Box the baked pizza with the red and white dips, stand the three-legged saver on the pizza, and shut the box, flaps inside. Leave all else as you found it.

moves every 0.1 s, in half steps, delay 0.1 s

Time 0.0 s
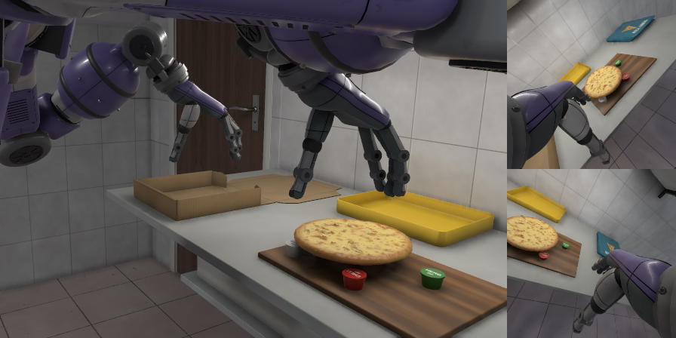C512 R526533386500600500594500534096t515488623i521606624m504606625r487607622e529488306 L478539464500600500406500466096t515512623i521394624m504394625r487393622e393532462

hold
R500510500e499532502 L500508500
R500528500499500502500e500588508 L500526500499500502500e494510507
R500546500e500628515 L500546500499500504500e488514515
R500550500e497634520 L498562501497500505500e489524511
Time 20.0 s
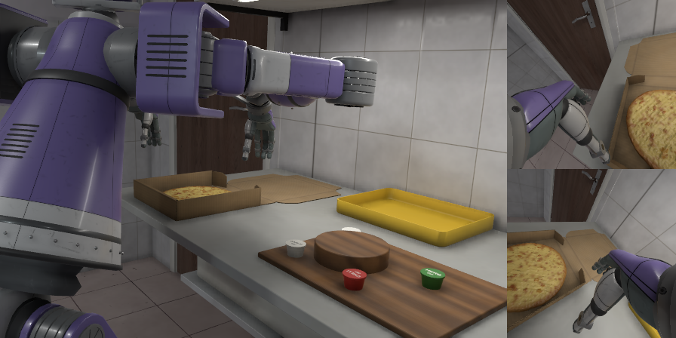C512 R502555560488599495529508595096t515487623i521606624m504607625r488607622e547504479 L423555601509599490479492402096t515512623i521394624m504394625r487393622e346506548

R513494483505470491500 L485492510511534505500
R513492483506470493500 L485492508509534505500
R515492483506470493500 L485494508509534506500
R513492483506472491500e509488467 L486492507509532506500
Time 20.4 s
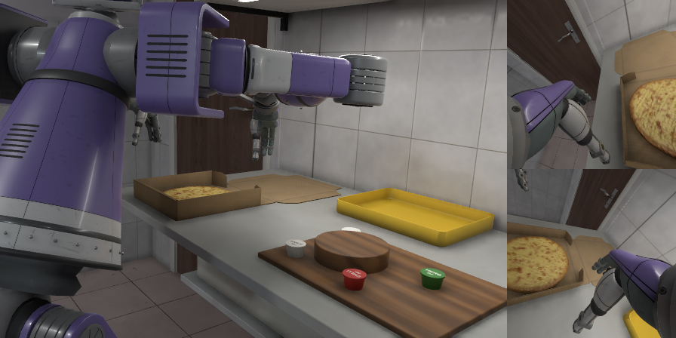C512 R505554556496600497507503600096t515487623i521606624m504607625r488607622e550503471 L420554604503600496455498411096t515512623i521394624m504394625r487393622e342506546

R510494486504476493500 L488494507507528504500
R507496489503482495500 L490496506506520502500e491492495
R506498493502490499500 L495498503504512501500
hold
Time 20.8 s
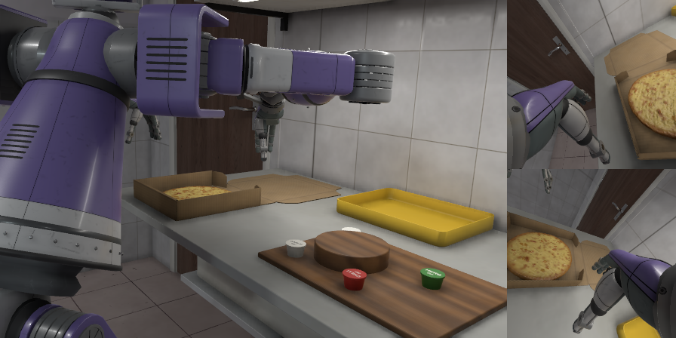C512 R507553554500600501493499600096t515487623i521606624m504607625r488607622e551502466 L417553605500600500441500419096t515512623i521394624m504394625r487393622e339504545

hold
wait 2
Lm500503500
Li498500500m500519498r500512501
Li496500500m500547483r500540494
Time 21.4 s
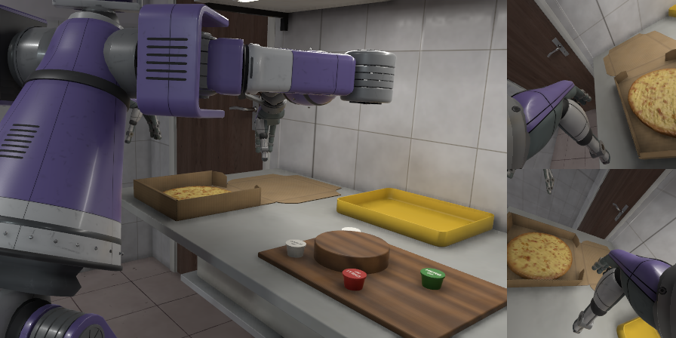C512 R507553554500600500493500600096t515487623i521606624m504607625r488607622e551502466 L417553605500600500441500419096t515512623i521394624m504396625r487393622e339504545

Li495500500m501555460r502561468
Lm502537455r503549450
Lm502513470r503522458
hold
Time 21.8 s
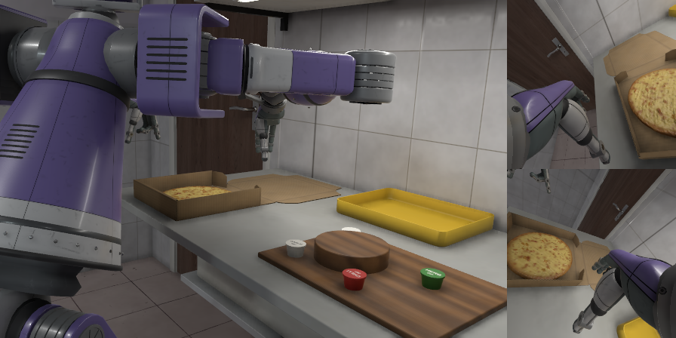C512 R507553554500600500493500600096t515487623i521606624m504607625r488607622e551502466 L417553605500600500441500419072t515512623i516396624m506455581r490459581e339504545

Lm500501496r500501493
Lr500500495
hold
Ri499499500m500491500r500498500
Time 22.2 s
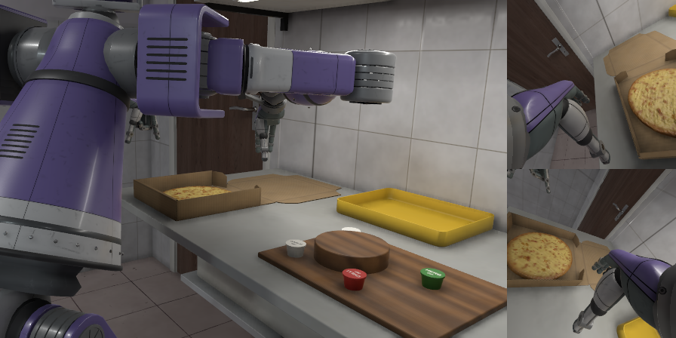C512 R507553554500600500493500600096t515487623i521606624m504607625r488607622e551502466 L417553605500600500441500419071t515512623i516396624m506457574r490460567e339504545

Ri497499500m500469494r500475500
Ri495500500m501447474r501445484
Ri495500500m502451454r502442458
Ri497500500m500473460r502465447
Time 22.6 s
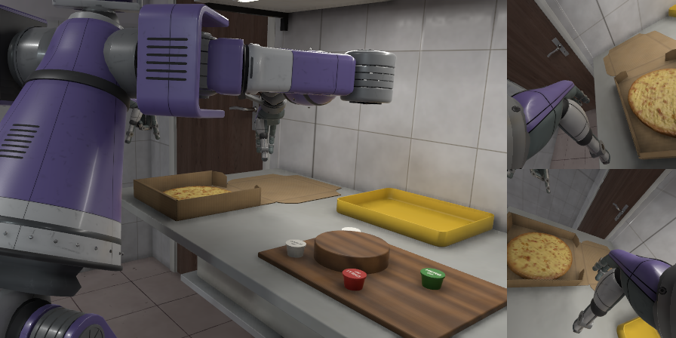C512 R507553554500600500493500600080t515488623i518606624m506560608r488561613e551502466 L417553605500600500441500419071t515512623i516396624m506457574r490460566e339504545

Rm501493482r501491466
Rm501499492r501499486
Rr500500496
hold
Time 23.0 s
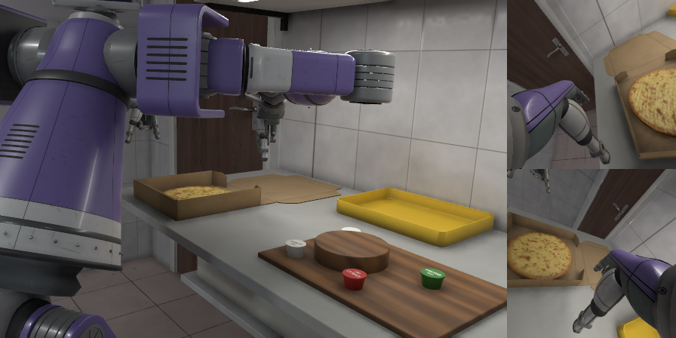C512 R507553554500600500493500600072t515488623i515606624m506544575r490540567e551502466 L417553605500600500441500419071t515512623i516396624m506457574r490460566e339504545

Rr500500499 B499499497
B497498490
B495496480
B492493469
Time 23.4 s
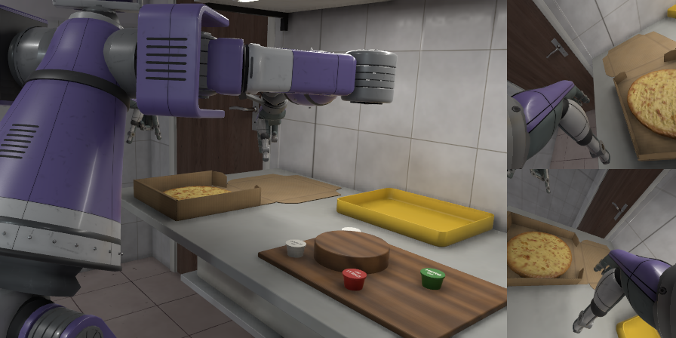C512 R509553551500600500495500600072t515488623i515606624m506544574r490540566e552502461 L421553604500600500440500420071t515512623i516396624m506457574r490460566e343504546

B489491459
B487490450
B484488441
B482486434
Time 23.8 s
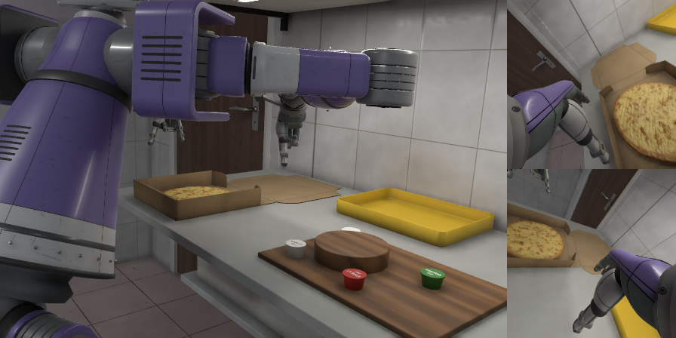C512 R525553533500600500508500600072t515488623i515606624m506544574r490540566e555502435 L444553597500600500430500429071t515512623i516396624m506457574r490460566e361504550

B481486431
B480485426
B479485422
B479484420
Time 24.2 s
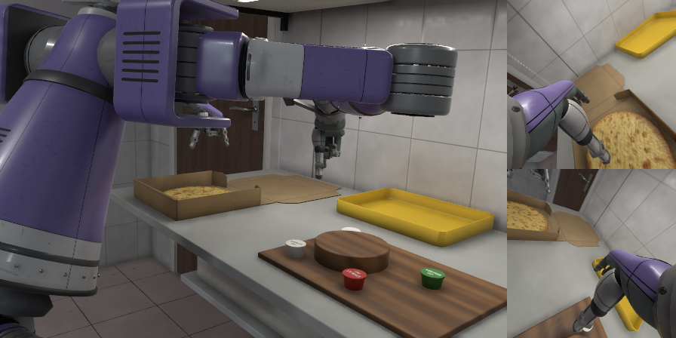C512 R544553498500600500530500595072t515488623i515606624m506544574r490540566e552502395 L479553579500600500416500446071t515512623i516396624m506457574r490460566e388504551

B479484423
R499500502 B480485425
R499500502498500499500 B481486428
B481486431
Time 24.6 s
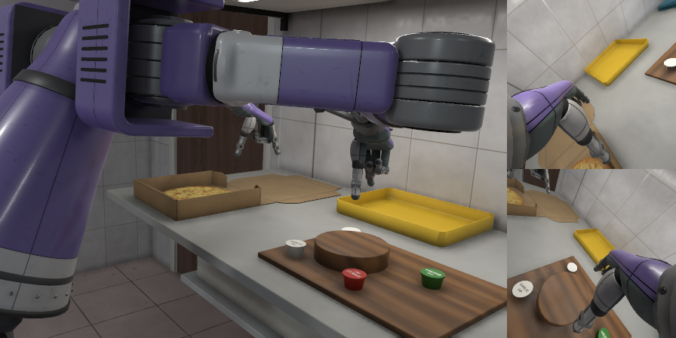C512 R555553458500600501551500586072t515488623i515606624m506544574r490540566e539502357 L511553551500600500406500467071t515512623i516396624m506457574r490460566e416504546

B483488439
B485489445
B488491455
B491492464
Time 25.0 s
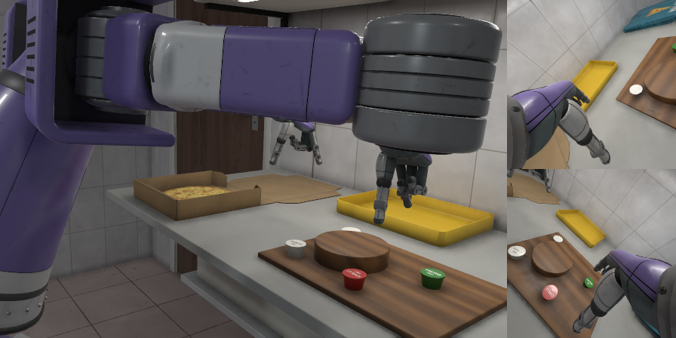C512 R557553426500600500566500575072t515488623i515606624m506544574r490540566e525502331 L531553525500600500401500485071t515512623i516396624m506457574r490460566e435504538

R499500502 B494494474
B496497485
hold
hold
